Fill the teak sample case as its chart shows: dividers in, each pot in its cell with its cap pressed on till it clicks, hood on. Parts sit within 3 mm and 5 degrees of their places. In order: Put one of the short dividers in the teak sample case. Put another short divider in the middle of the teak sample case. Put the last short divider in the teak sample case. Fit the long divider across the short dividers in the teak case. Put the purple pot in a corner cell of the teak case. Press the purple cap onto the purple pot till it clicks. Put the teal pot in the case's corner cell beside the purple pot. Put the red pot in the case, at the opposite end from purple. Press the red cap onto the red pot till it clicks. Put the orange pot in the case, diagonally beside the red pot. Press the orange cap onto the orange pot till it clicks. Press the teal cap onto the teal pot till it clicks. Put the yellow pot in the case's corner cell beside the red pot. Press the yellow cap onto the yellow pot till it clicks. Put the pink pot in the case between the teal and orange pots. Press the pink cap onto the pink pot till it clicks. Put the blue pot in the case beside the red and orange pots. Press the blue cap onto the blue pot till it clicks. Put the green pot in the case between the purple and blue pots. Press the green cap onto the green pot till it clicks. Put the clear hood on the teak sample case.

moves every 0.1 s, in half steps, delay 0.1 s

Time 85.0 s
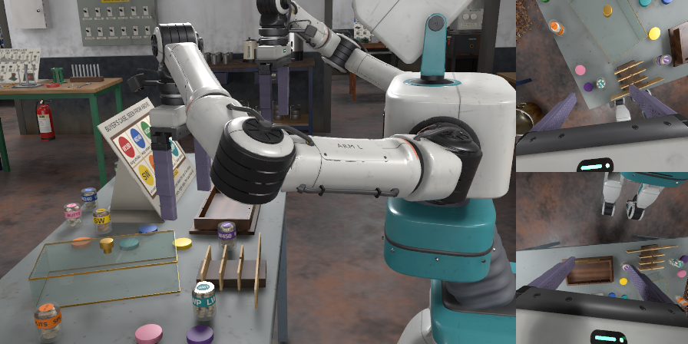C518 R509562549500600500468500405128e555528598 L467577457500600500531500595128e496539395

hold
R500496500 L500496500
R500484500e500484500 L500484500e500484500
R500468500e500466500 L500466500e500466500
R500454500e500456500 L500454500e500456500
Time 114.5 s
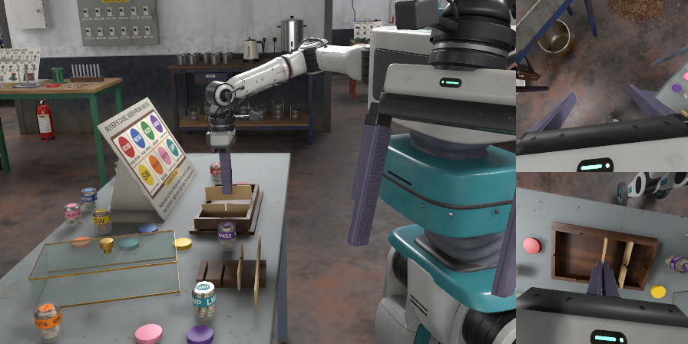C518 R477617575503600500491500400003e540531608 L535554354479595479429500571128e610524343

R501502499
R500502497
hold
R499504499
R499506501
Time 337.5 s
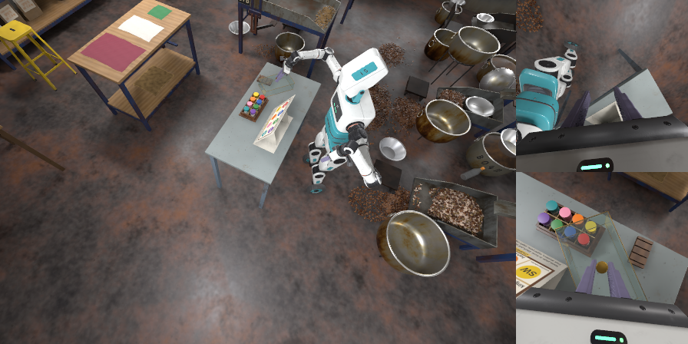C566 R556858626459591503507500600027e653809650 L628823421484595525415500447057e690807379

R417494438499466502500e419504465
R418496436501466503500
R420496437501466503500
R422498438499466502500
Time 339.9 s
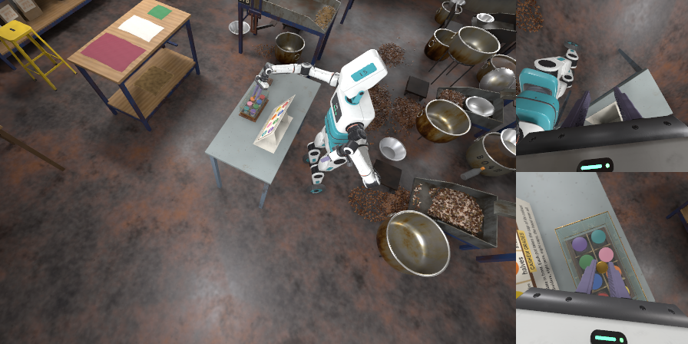C566 R513878592466591476444500583027e610818617 L628823421485595525415500447057e689809379

R500510500
R500506500
hold
hold
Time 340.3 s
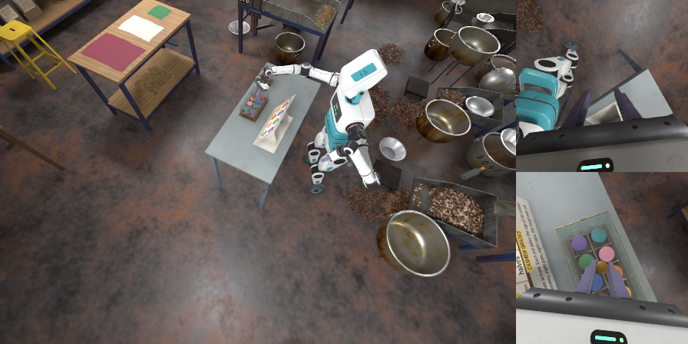C566 R513881592466591476444500583027e610819617 L628823421485595525415500447057e689809379

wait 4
R500494500
hold
hold
hold
R500508500
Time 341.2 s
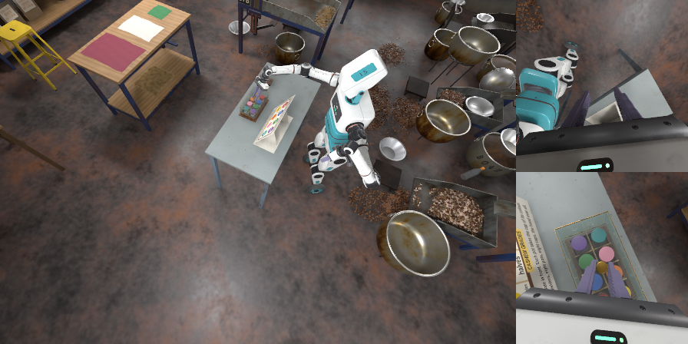C566 R513880592466591477444500583027e610819617 L628823421485595525415500447057e689809379

R500518500
R502522501
R502516501
R502512501
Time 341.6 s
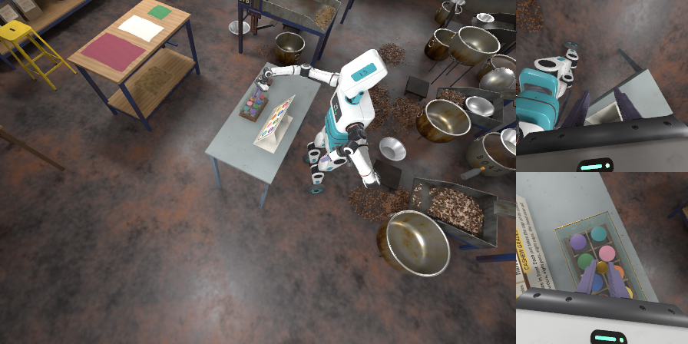C566 R512883592466591476444500583027e610821617 L628823421485595525415500447057e689809379

R501510498500498500515
hold
R500502500501500498500
hold
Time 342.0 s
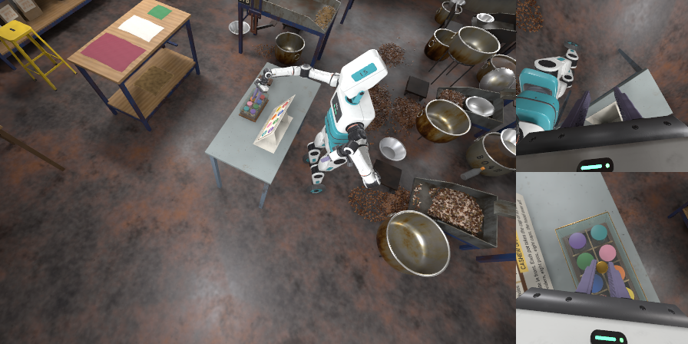C566 R513886592466591476444500583035e610821616 L628823421484595525415500447057e689809379

hold
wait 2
R502502501
R502504501
hold
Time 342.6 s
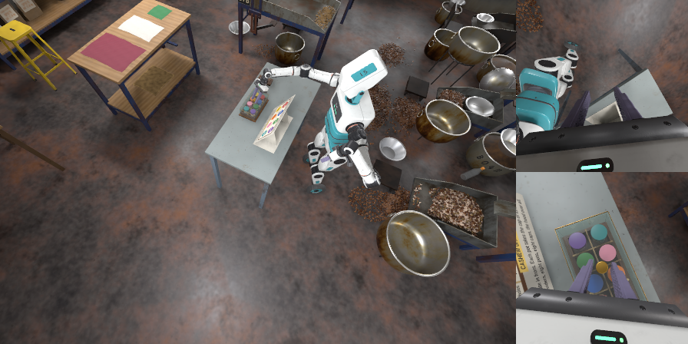C566 R513886592466591477444500583042e610821616 L628823421484595525415500447057e689809379

hold
hold
R500482500
R503462499
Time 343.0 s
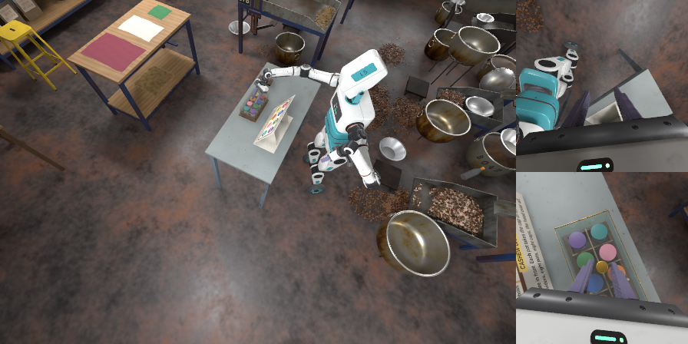C566 R513886592466591477444500583042e610822616 L628823421484595525415500447057e689809379

R518444499
R538436498500500500540
R554432494500500500540
R568434493500500500540
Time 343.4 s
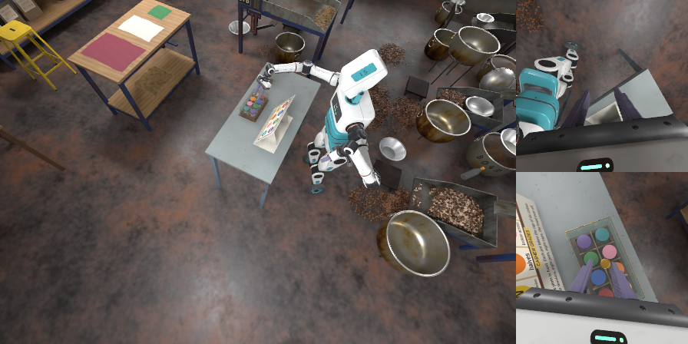C566 R518874591466591477444500583042e613817622 L628823421484595525415500447057e689809379

R570440492498500499540
R564448492499500497540
R548462494499498497540
R532474496498498499521
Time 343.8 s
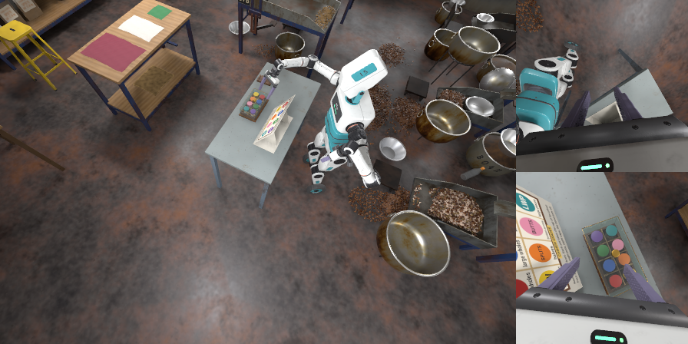C566 R532861590465591477444499583117e623813633 L628823421484595525415500447057e689809379

R516488498
hold
R501502498501500498500
hold
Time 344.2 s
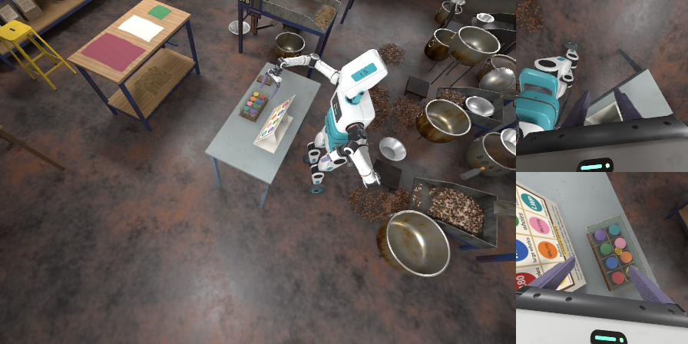C566 R535859589466591477444500583128e626812636 L628823421484595525415500447057e689809379

R500500500
hold
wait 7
R500498500
hold
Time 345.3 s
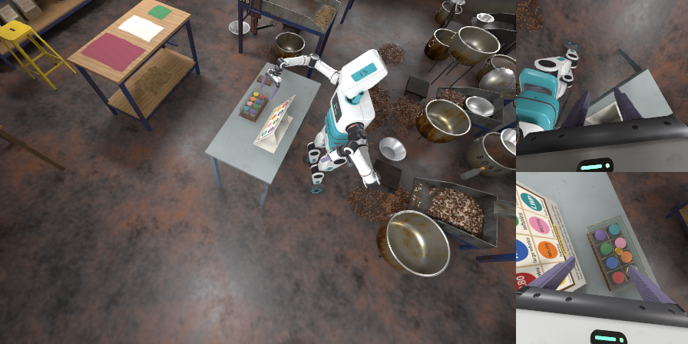C566 R535859589466591477444500583128e625812635 L628823421484595525415500447057e689809379

hold
hold
hold
hold
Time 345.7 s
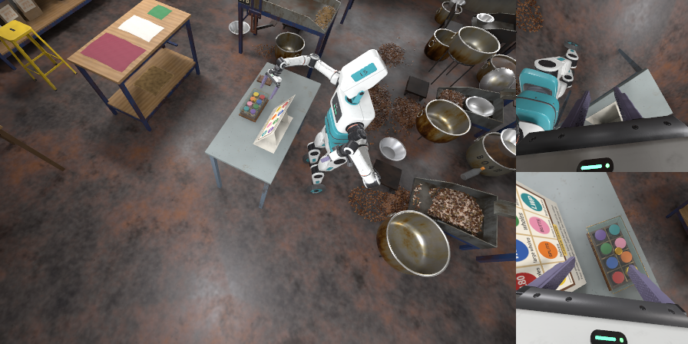C566 R535859589466591477444500583128e625812635 L628823421484595525415500447057e689809379

hold
hold
hold
hold
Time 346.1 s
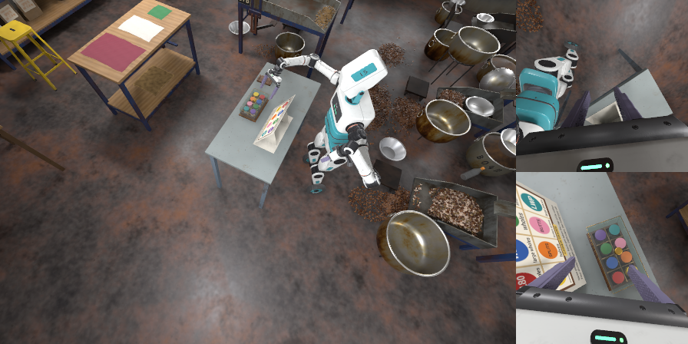C566 R535859589466591477444500583128e625812635 L628823421484595525415500447057e689809379

done
